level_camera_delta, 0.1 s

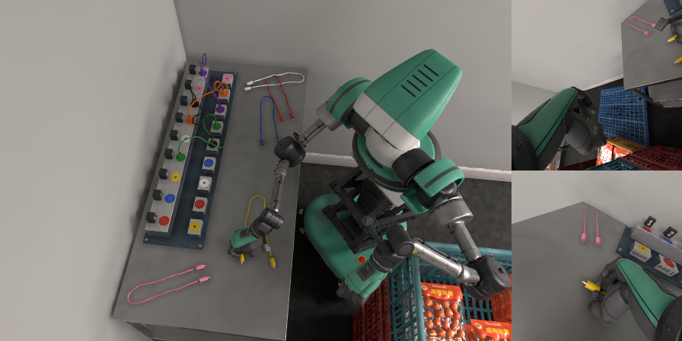R -79 1413 493, -1 96 -28, -100 0 2, 1, tips 19 34 105, 19 57 107, 7 43 71, -10 40 63, -21 39 57. L 250 1131 290, 11 97 -23, 90 0 43, 11, tips 17 -28 106, 18 -65 108, 6 -44 74, -10 -40 66, -22 -39 60. Base. Camera 1412, -2 86 52, 100 2 0

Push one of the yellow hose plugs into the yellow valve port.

R500492501500500500499t503528482i506475481m500500497r500500497l501501497 L500500500500500500501t500501500i500500500m500499500r500500500l501500501 B500500500
